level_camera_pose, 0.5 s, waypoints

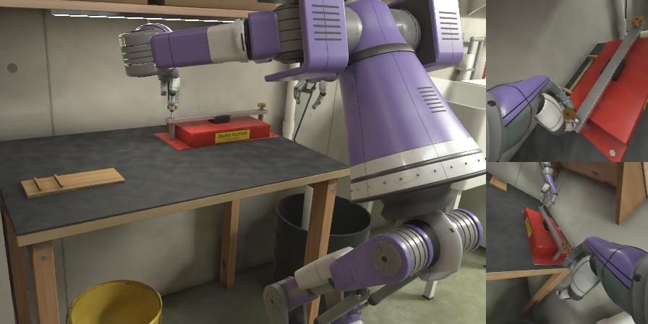R 246 322 1550, -25 97 2, -96 -25 11, 43, tips 15 18 124, 24 76 126, 7 75 125, -10 40 66. L -198 321 1365, 0 100 0, 10 0 -99, 21, tips 15 -27 125, 24 -62 126, 6 -64 125, -11 -43 56. Base. Camera 433, 2 34 94, 100 -7 0
R561581637475597502404475511043t500500500i500500500m500500500r500500500 L450580591500600500510500401021t500500500i500500500m500500500r500500500 B500500500

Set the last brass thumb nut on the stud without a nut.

L451581590500600500510500401006t503481495i498511497m500507498
